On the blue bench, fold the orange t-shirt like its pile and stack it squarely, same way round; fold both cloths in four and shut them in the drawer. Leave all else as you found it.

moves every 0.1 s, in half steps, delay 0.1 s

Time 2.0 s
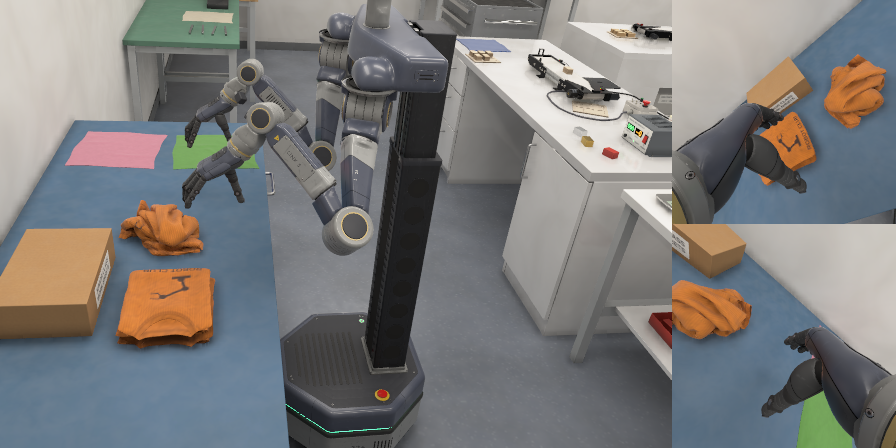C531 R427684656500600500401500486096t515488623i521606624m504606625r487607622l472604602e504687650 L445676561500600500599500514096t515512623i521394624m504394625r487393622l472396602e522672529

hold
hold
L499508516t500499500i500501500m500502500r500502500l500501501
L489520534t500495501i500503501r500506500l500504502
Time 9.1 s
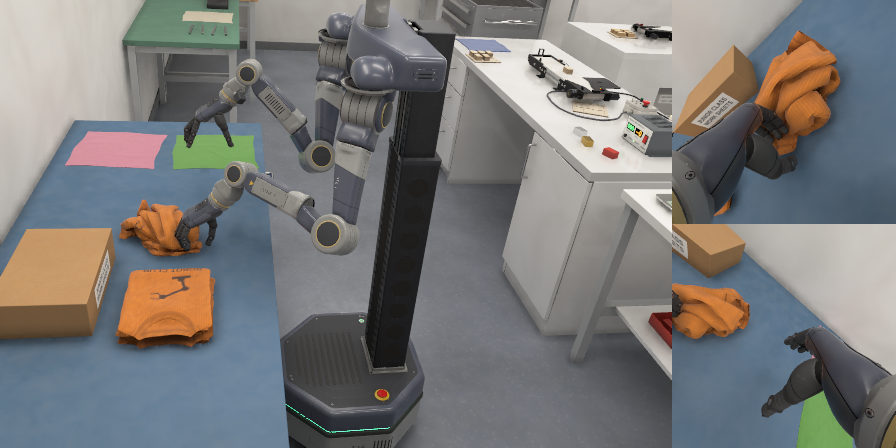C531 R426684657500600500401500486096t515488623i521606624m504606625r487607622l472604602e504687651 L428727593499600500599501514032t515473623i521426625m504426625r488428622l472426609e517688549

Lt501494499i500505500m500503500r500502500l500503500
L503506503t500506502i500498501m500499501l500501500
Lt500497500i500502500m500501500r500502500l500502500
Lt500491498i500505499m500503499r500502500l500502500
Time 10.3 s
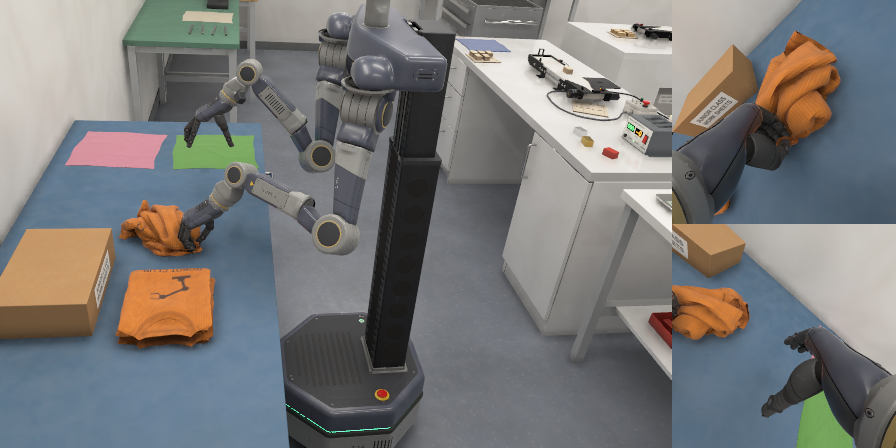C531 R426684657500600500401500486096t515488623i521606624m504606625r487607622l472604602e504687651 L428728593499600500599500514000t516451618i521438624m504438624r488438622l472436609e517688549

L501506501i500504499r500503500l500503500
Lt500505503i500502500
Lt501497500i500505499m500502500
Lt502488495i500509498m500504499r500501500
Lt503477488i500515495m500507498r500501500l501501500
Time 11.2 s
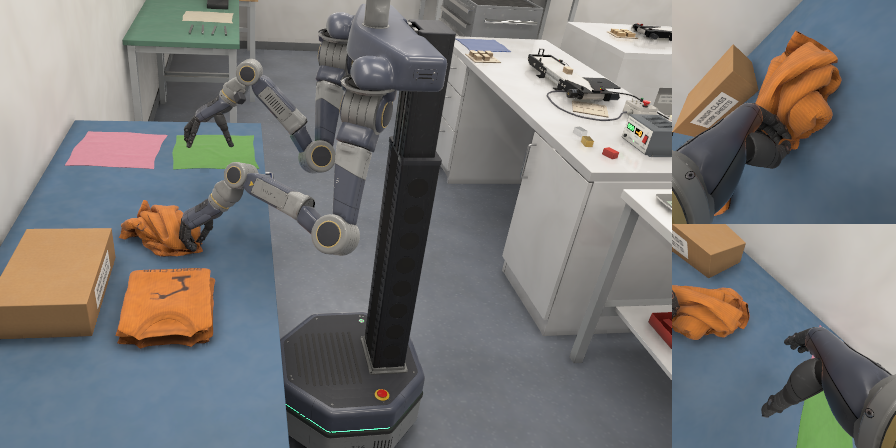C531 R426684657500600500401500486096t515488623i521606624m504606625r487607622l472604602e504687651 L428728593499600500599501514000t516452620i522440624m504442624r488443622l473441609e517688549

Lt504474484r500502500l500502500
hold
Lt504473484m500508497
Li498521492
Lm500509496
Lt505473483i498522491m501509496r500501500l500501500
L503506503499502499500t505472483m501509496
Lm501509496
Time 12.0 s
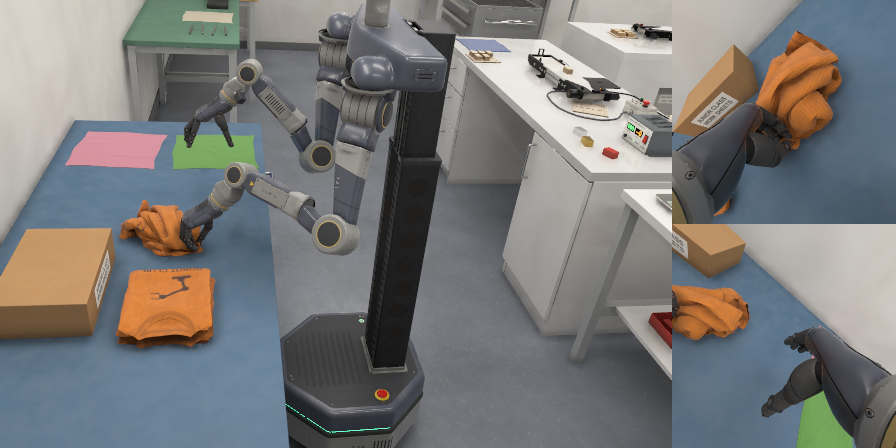C531 R426684657500600500401500486096t515488623i521606624m504606625r487607622l472604602e504687651 L428728593499600500599501514000t517452621i523441625m504443624r488445622l473443609e517688549

Lm501509496r500501500l500501500
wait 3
Lt503472482
L501498501500500500500
L503492503
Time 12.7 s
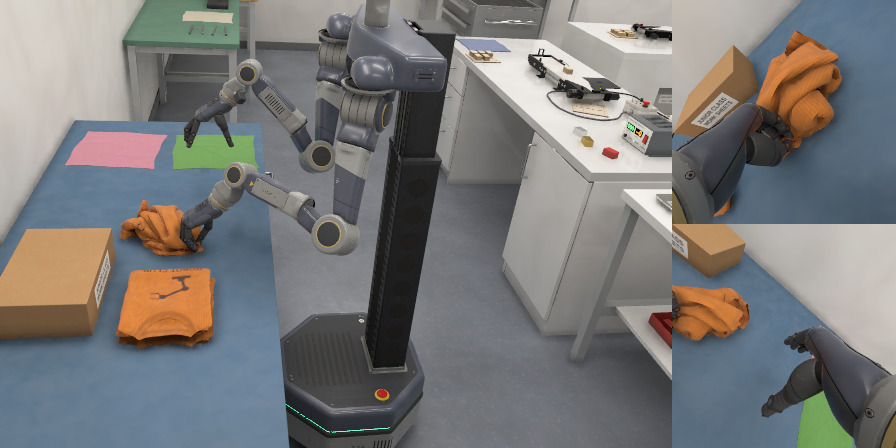C531 R426684657500600500401500486096t515488623i521606624m504606625r487607622l472604602e504687651 L428727593499600500599501514000t518451621i525441625m504444624r488446622l473445609e517688549

L503482506
L502462507500500497500
L502444507
L502432510499502501500
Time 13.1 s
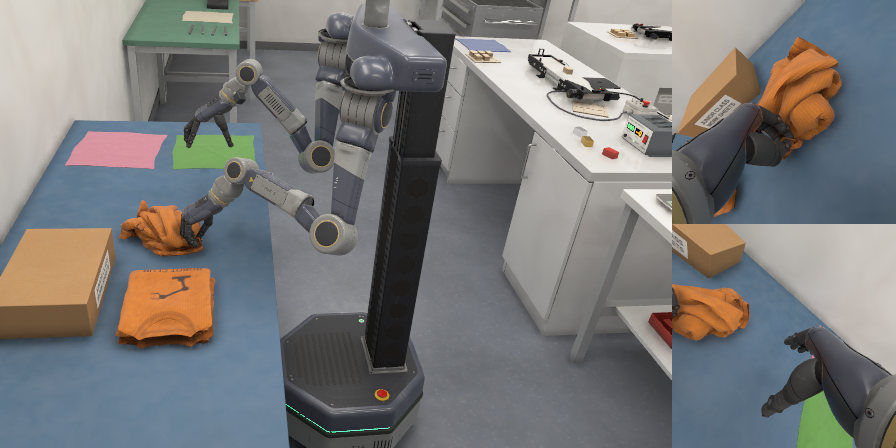C531 R426684657500600500401500486096t515488623i521606624m504606625r487607622l472604602e504687651 L428721593500600500599500514000t518451621i525441625m504444624r488446622l473445609e514687549

L500424511499504504500e464478485
L497424514499506507500e463476484
L493424516500508511500e464478488
L488426519500508511500
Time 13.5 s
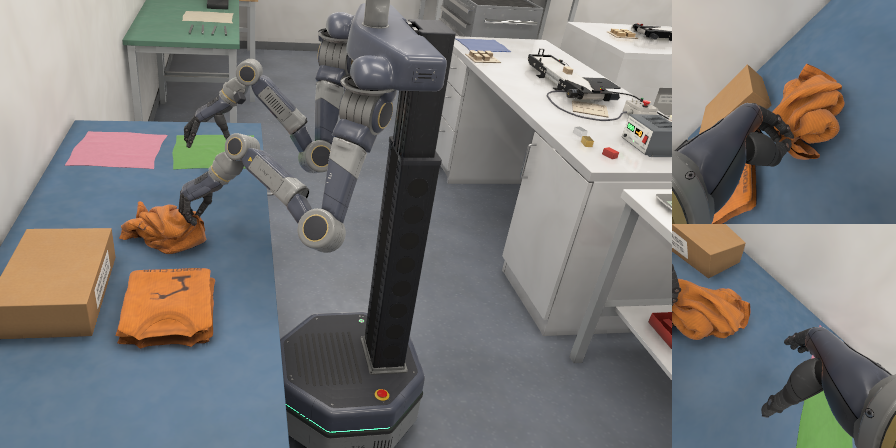C531 R426684657500600500401500486096t515488623i521606624m504606625r487607622l472604602e504687651 L428705596496600499599504510000t518450620i525441625m504444624r488447622l473445609e506682546

L485426521499508513500
L481426523499510513500
L481426523500510514500e455468495
L481426520500508514500e455466495
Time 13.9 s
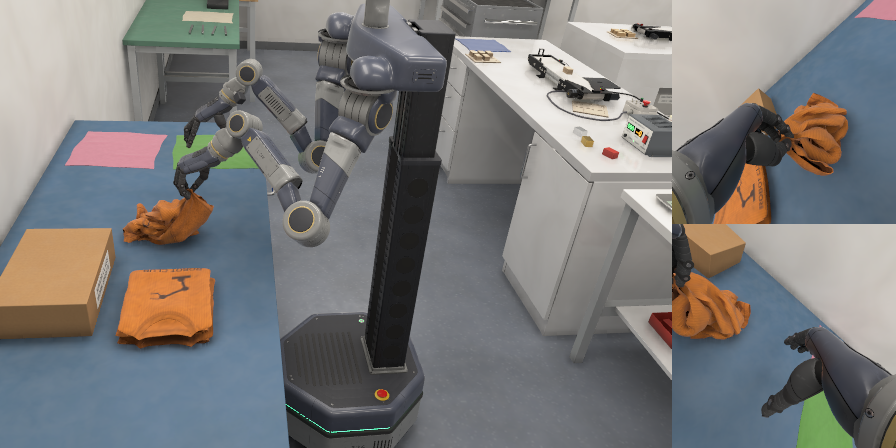C531 R426684657500600500401500486096t515488623i521606624m504606625r487607622l472604602e504687651 L423689600486599499599514503000t518450620i525440625m504445624r488447622l473445609e497676545

L481426520500508514500e456466497
L483426517500508514500t503473483e462466496
L486426512499508516500i494522490
L490424507500510517500
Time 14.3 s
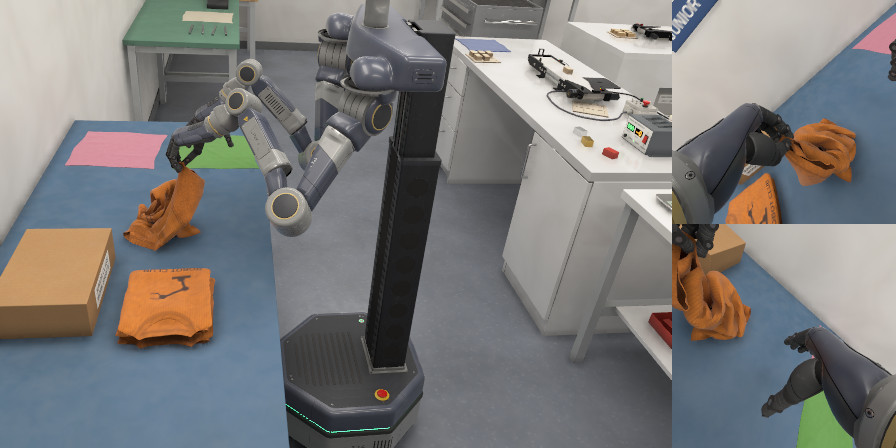C531 R426684657500600500401500486096t515488623i521606624m504606625r487607622l472604602e504687651 L418672604476597501597524497000t518450620i526440625m504445624r488447622l473445609e488669544

L493424507502510518500r500501500l500501500
L492424506502510521500i490519492
L492424506503510523500t503479486m500508496e490474487
L493424504505510521500t504481487
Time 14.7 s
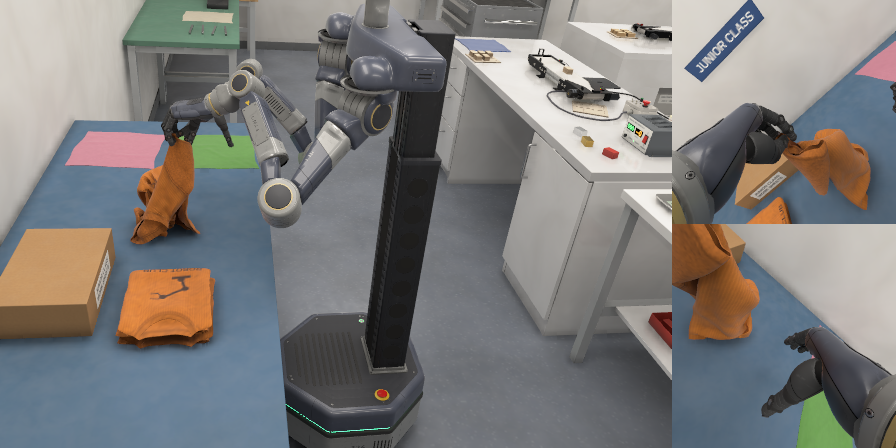C531 R426684657500600500401500486096t515488623i521606624m504606625r487607622l472604602e504687651 L415655606462592504592539490000t515442617i526443625m504445624r488447622l472445609e484663542

L494424503503510520500i496521490
L497428503502510518500i498523490m503510496
L497436503502510518500
L499450501502506516500i497522490
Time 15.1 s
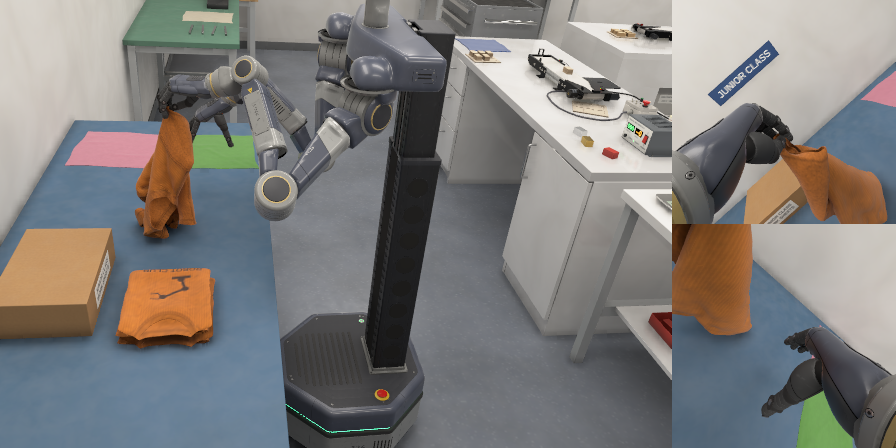C531 R426684657500600500401500486096t515488623i521606624m504606625r487607622l472604602e504687651 L413639606449586509584552484000t512441616i522441625m502443625r488447622l472446609e482658540

L500466500502504510500e500488492
L501482501i499523490
hold
hold
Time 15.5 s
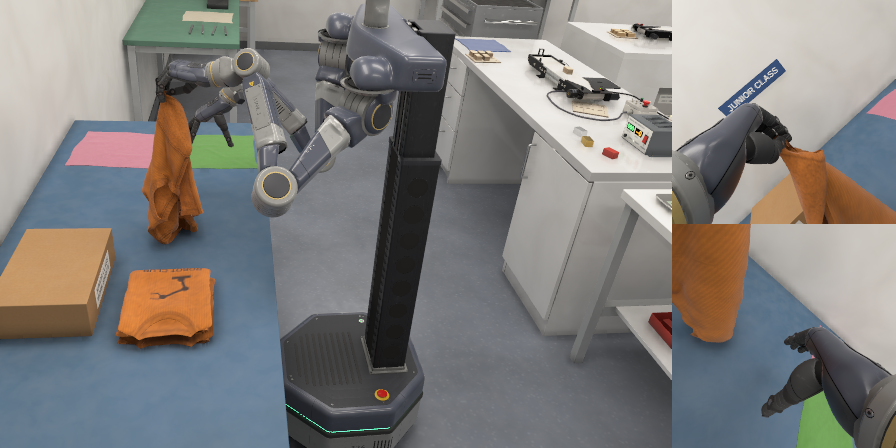C531 R426684657500600500401500486096t515488623i521606624m504606625r487607622l472604602e504687651 L413632606444582511580557482000t512441616i522441626m502443625r488447622l472446609e482656539

Lr500501500l500501500
Lt507482488
hold
L503500503
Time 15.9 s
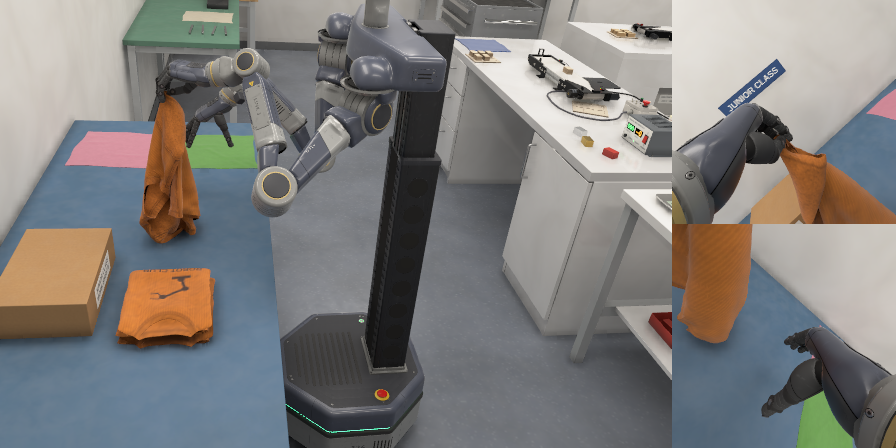C531 R426684657500600500401500486096t515488623i521606624m504606625r487607622l472604602e504687651 L413633606444582511580557482000t512441616i522441626m502443625r488448622l472446609e482657539

hold
Lm503512494
hold
hold
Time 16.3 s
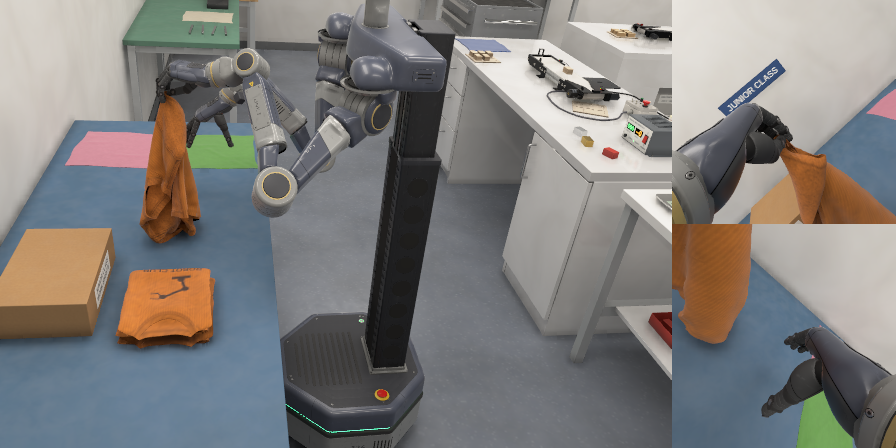C531 R426684657500600500401500486096t515488623i521606624m504606625r487607622l472604602e504687651 L413633606444582511580557482000t513441616i523441626m502443626r488448622l472446609e482657539

Lm502512494
hold
hold
hold
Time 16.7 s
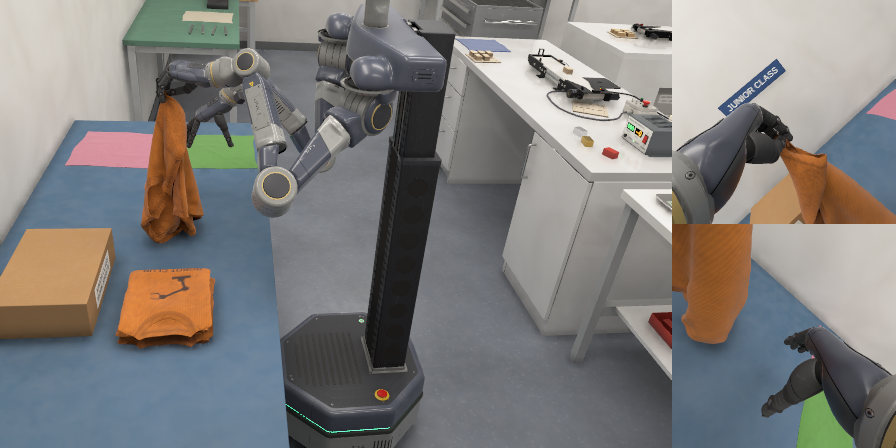C531 R426684657500600500401500486096t515488623i521606624m504606625r487607622l472604602e504687651 L413633606444582511580557482000t512441616i523441626m502443625r488448622l472446609e482657539

hold
hold
hold
hold
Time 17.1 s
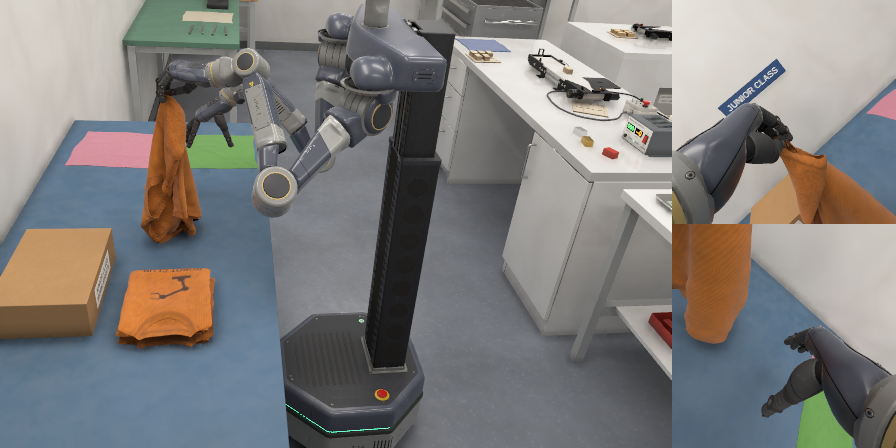C531 R426684657500600500401500486096t515488623i521606624m504606625r487607622l472604602e504687651 L413633606444582511580557482000t512441616i523441626m502443625r488448622l472446609e482657539

hold
hold
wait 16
R502498507500496503500t500501500r500499500 L499486504500500503500
R500496514497492506500r500498500l500498501 L493470504502498507500
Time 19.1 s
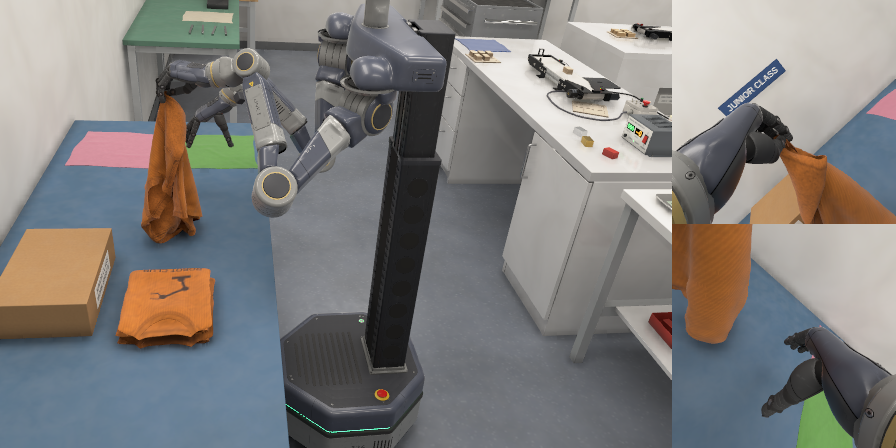C531 R426684657500600500401500485096t515488623i521606624m504606625r487606622l472604602e504687651 L412632606444582511580557482000t512441616i523441626m502443626r488448622l472446609e482656540

R498492523496486507500t500507502i500496501m500498500r500498500 L485452507502498510500
R496490530496482510500t500503501m500496500r500496500l500498501 L478440509503496511500
R498490534496480513500t500506502i500498501m500498500l500499501 L472432509503496514500
R498490537495476514500t500502500i500497500m500496500r500497500 L468428510502496516500e471456513
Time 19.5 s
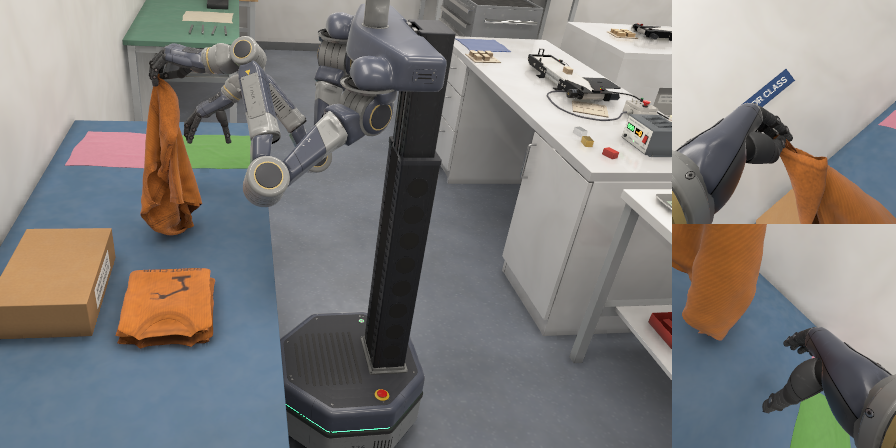C531 R425682663492600497404492472095t515493625i521602625m504603625r488602622l472602603e502688654 L407619607437577511575564486000t512441616i523441626m502443626r488448622l472446609e476650542

R498490537495476514500t500503501i500497501m500499500r500497500l500497502 L463430512502496516500e472456515
R498490534495476514500t500511502i500493502m500497501r500496500l500496502 L461434512505494515500e473466519
R498490534495476514500t500502500i500498500m500499500 L459440511505494515500
R498490534493476513500t500510501i500494501m500496500r500496500l500497501 L456448511503496517500
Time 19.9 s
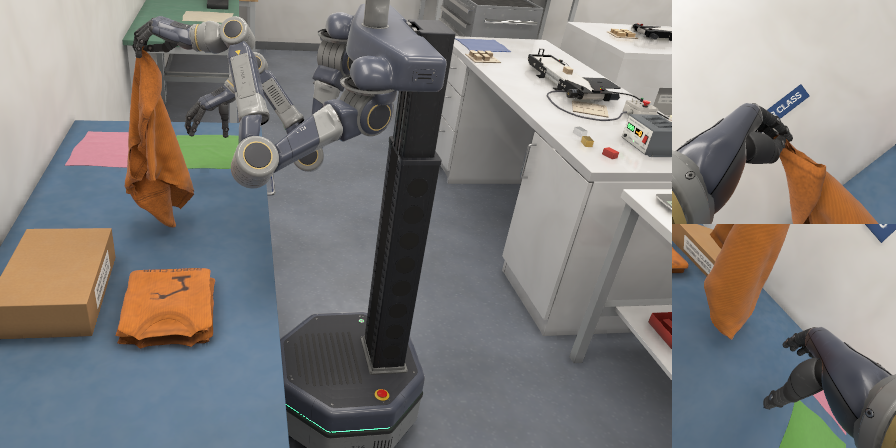C531 R424680670482598490413480455083t515501626i521596627m504601626r488598622l472598606e496689657 L397605610428569510568572490000t512441616i523441626m502443626r488448622l472446609e470641546

R498490531492474511500t500495498i500502498m500498499l501500500 L455454512502496516500
R499490530490474513500t500498499i500499499m500496500r500495500l501500500 L452458512502498513500
R499490530489474512500t500497498m500495500l500497502 L448462514502500513500
R499488530490472510500t500502499i500496500m500495500r500496500l500498501 L445464514502500513500e485480521
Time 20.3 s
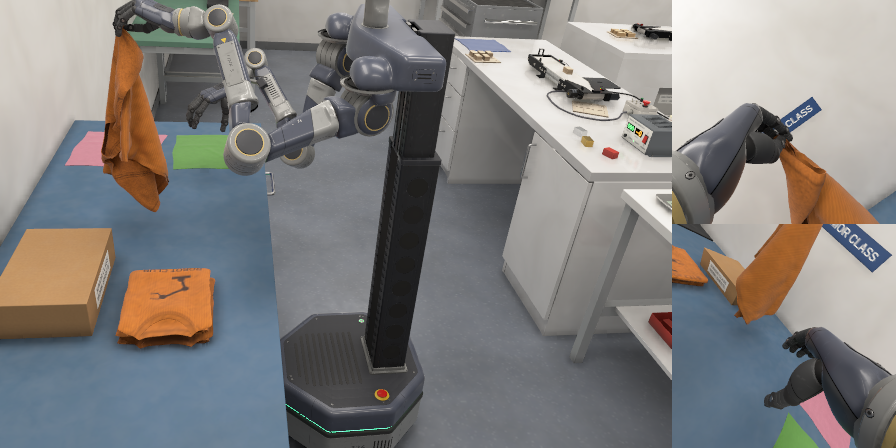C531 R423678676476595479426469440082t515499625i521595626m504596625r488593622l473597606e487687661 L385595612422562510561579492000t512441616i523441626m502443626r488448622l472446609e465637552

R498488528490472510500t500503500i500496500m500495500l500497501e470512568 L442466514502500510500
R499490527490472510500t500505500i500496500m500495500r500496500l500495502e498534603 L439468514502500510500
R502494527489472509500i500496500m500495500e505528599 L437470517502500513500
R500494525487474507500t500508500i500497500m500498500r500496500l500497501e502516585 L435474518502500513500
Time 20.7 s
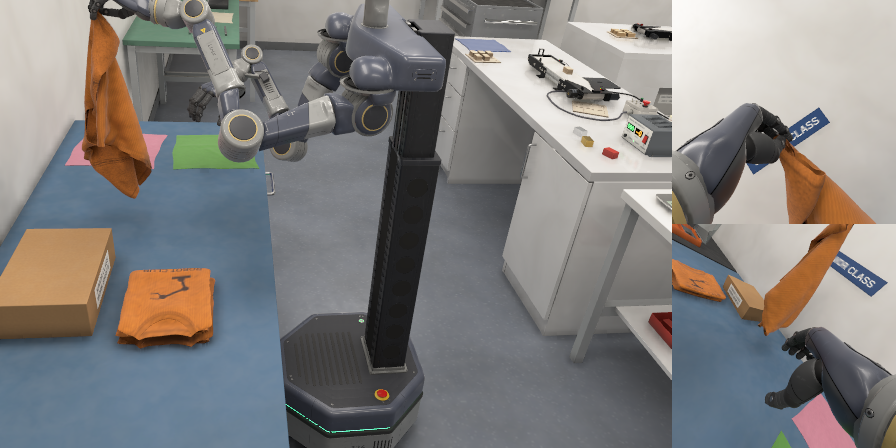C531 R422676682475591467444459429071t515504624i521590626m504590625r488589622l473590609e483691678 L371588615418556511555583493000t512441616i523441626m502443626r488448622l472446609e462632558

R499494521490476507500t501522499i500489500m500495500e500508569 L437480514502500510500
R500494517490478507500t500502500i500499500m500499500r500498500l500498500e498504557 L444484509503500508500
R500494511492482506500t500509500i500494500m500494500e499502541 L458490506502500507500
R502496507496488504500t499491500i500502500m500499500r500499500e499500527 L473494505
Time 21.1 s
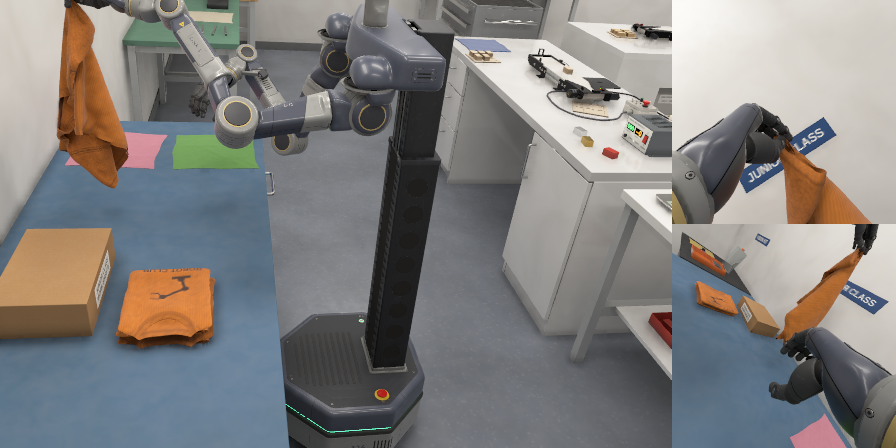C531 R421674686477587456458451423057t515514625i521585626m504587625r488587622l473588609e483692691 L357585618415551511551586493000t512441616i523441626m502443626r488448622l472446609e459628565

Rm500499500 L490496502
R503498500 L501498499500498503500
hold
L503500497501500501500
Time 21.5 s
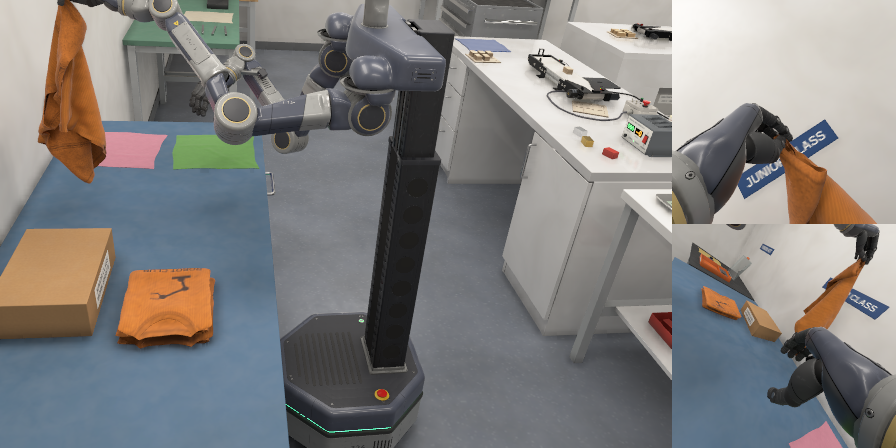C531 R421674686478587456461450423062t515509624i521585626m504586625r488586622l472588609e483692693 L356584619414550510549587493000t512441616i523441626m502443626r488448622l472446609e458628566

hold
hold
hold
hold
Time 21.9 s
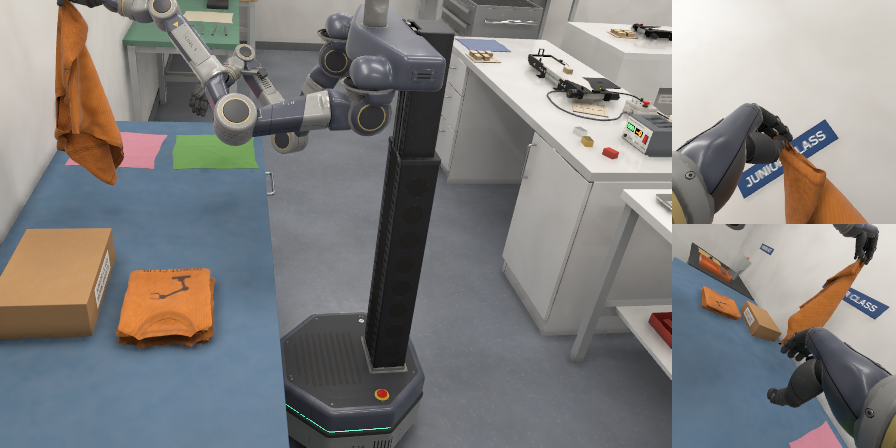C531 R421674686478587456460450423062t515509624i521585626m504586625r488586622l472588609e483692693 L355584619414550511549587494000t512441616i523441626m502443626r488448622l472446609e458628566

R504498499 L506496497
R504496499
L504496496
R504498499
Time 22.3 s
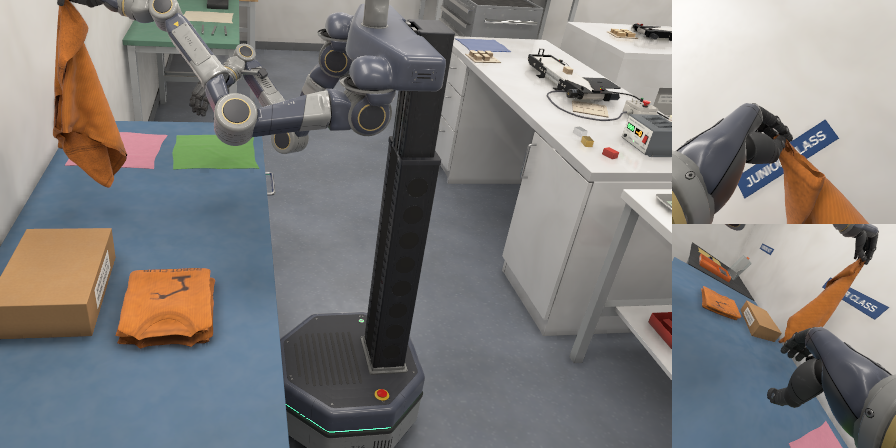C531 R422674686477587456460450423062t515509624i521585626m504586625r488586622l472588609e483692693 L356584618414550511549587494000t512441616i523441626m502443626r488448622l472446609e458628566

hold
hold
hold
hold
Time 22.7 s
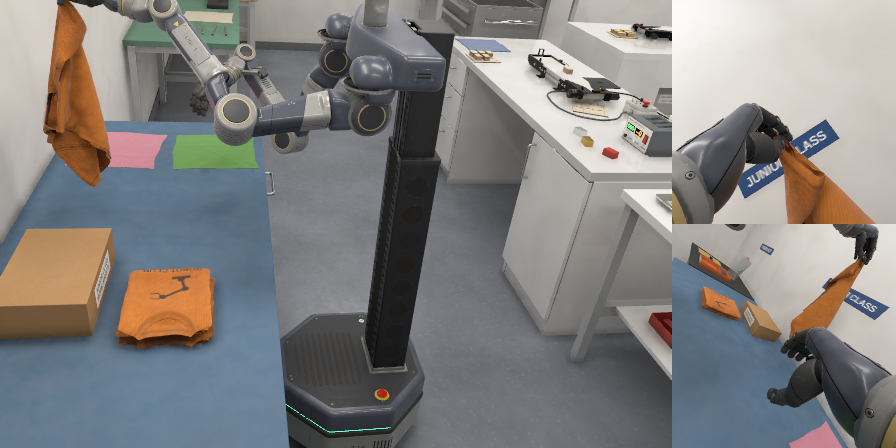C531 R422674686477587456460450423062t515509624i521585626m504586625r488586622l472588609e483692693 L356584618414550511549587494000t512441616i523441626m502443626r488448622l472446609e458628566

hold
hold
hold
hold
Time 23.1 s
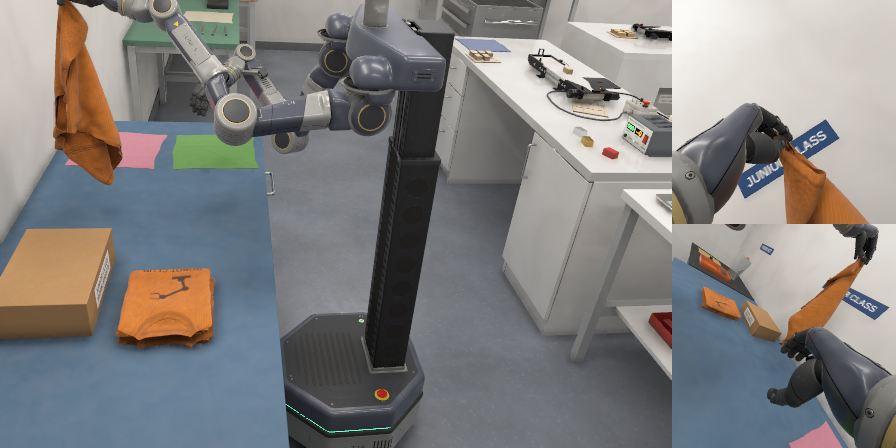C531 R422674686478587456460450423062t515509624i521585626m504586625r488586622l472588609e483692693 L356584618414550511549587494000t512441616i523441626m502443626r488448622l472446609e458628566

hold
hold
hold
hold
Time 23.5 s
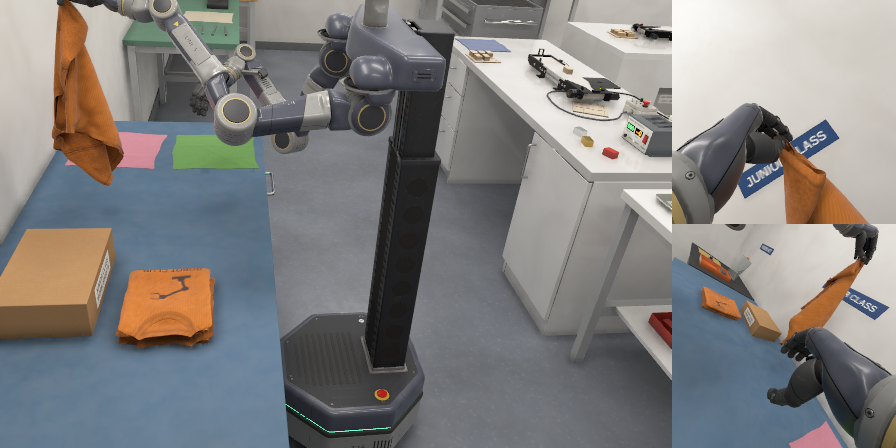C531 R422674686478587456460450423062t515509624i521585626m504586625r488586622l472588609e483692693 L356584618414550511549587494000t512441616i523441626m502443626r488448622l472446609e458628566

hold
hold
hold
hold
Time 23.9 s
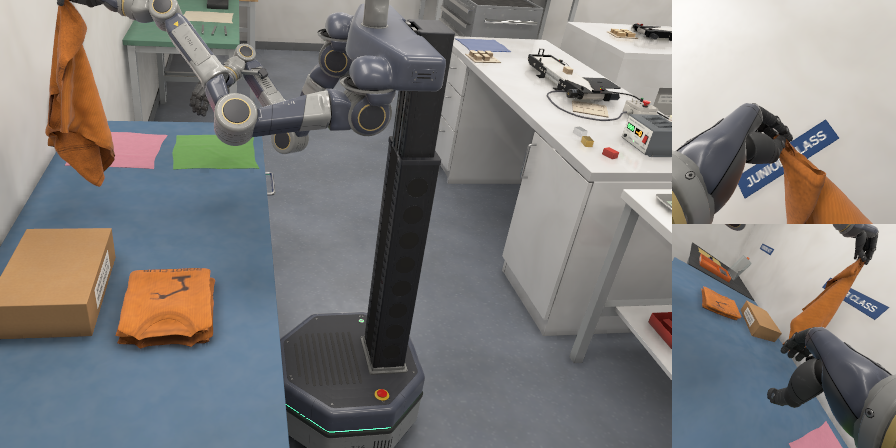C531 R422674686478587456460450423062t515509624i521585626m504586625r488586622l472588609e483692693 L355584618414550511549587494000t512441616i523441626m502443626r488448622l472446609e458628566

hold
hold
hold
hold
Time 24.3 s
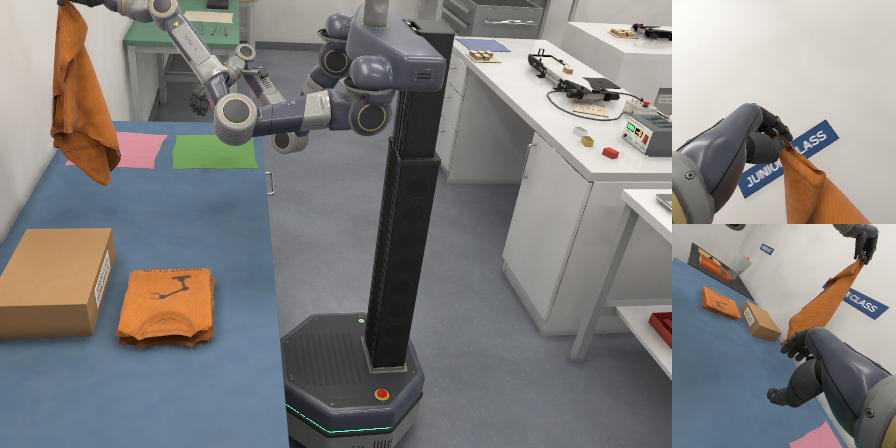C531 R422674686478587456460450423062t515509624i521585626m504586625r488586622l472588609e483692693 L355584618414550511549587494000t512441616i523441626m502443626r488448622l472446609e458628566

hold
hold
hold
hold
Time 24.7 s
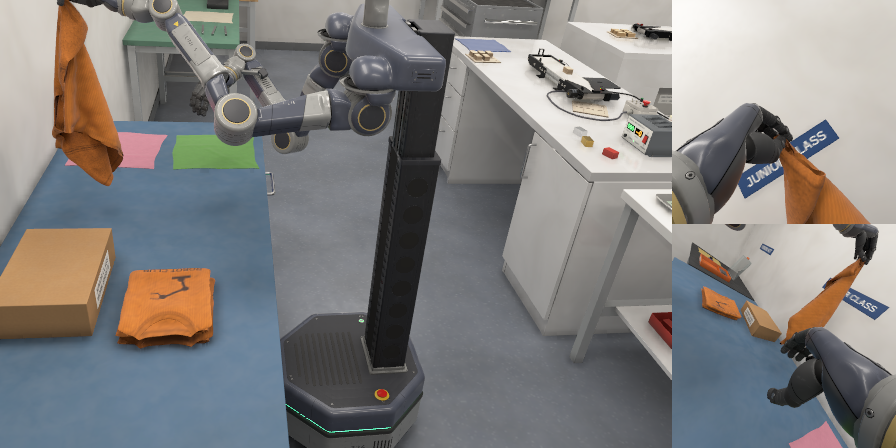C531 R422674686478587456460450423062t515509624i521585626m504586625r488586622l472588609e483692693 L355584618414550511549587494000t512441616i523441626m502443626r488448622l472446609e458628566

hold
hold
hold
hold
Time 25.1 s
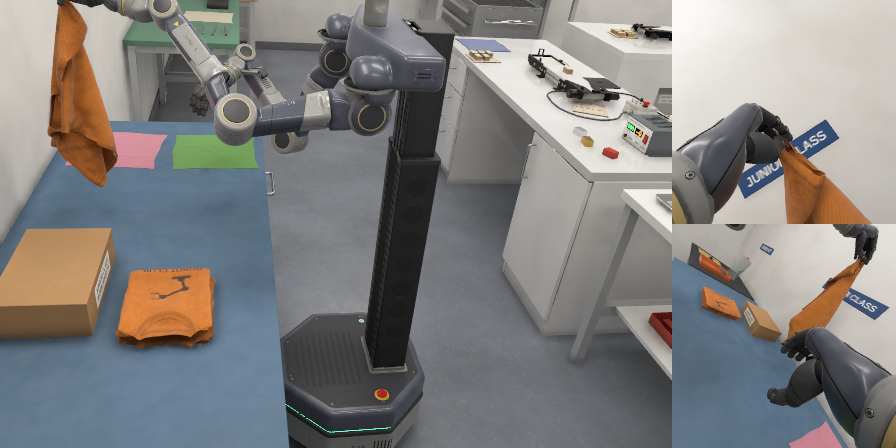C531 R422674686478587456460450423062t515509624i521585626m504586625r488586622l472588609e483692693 L355584618414550511549587494000t512441616i523441626m502443626r488448622l472446609e458628566

hold
hold
hold
hold
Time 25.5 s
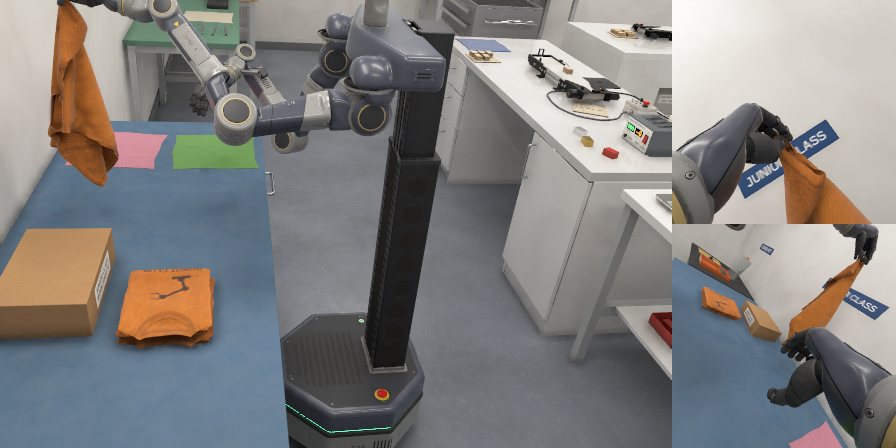C531 R422674686478587456460450423062t515509624i521585626m504586625r488586622l472588609e483692693 L355584618414550511549587494000t512441616i523441626m502443626r488448622l472446609e458628566

hold
hold
hold
hold
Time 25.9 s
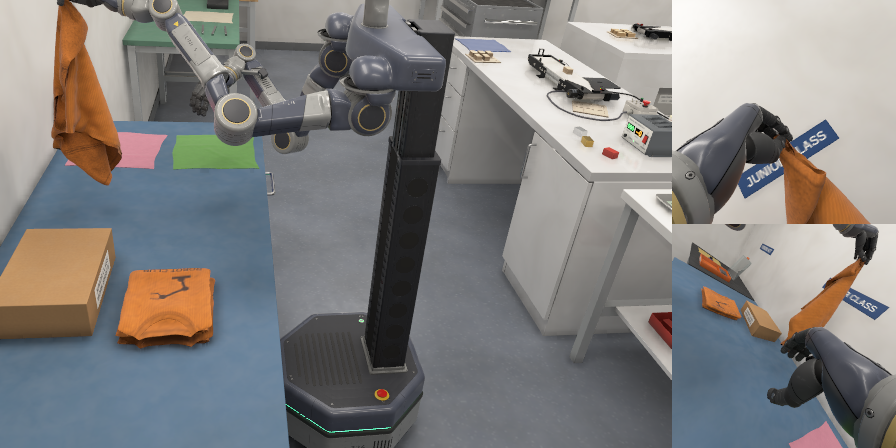C531 R422674686478587456460450423062t515509624i521585626m504586625r488586622l472588609e483692693 L355584618414550511549587494000t512441616i523441626m502443626r488448622l472446609e458628566

hold
L501510496501500499500
L497526492500500497500
L494542486499500496500
